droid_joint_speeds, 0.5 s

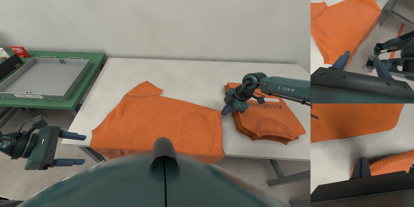R joints 81 51 -109 77 -81 60 -68, 508 -325 857, 1 14 -99, -100 -1 -1, 4. L joints 71 108 -107 138 -67 35 -68, 250 258 962, 22 -66 -72, -94 -34 2, 73. Torso joints 460. Base. Head 3 50. Camera 106 4 1383, 64 3 -77, 5 -100 0

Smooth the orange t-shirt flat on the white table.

[0.03, 0.02, 0.04, -0.01, 0.02, 0.07, -0.30, 0.99, -0.03, -0.51, 0.41, -0.16, -0.90, -0.01, 1.66, 0.31, 0.000, 0.000, 0.000, 0.000, 0.00, 0.00]
